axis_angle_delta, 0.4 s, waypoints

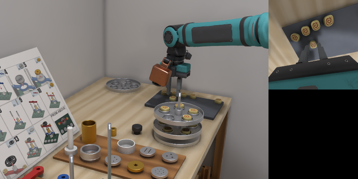R 516 -565 46, 0 0 -100, -90 43 0, 29. Camera 623 743 536, 3 -94 -35, -100 -4 2

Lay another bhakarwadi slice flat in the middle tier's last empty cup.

position: 0.1 0.0 -1.3
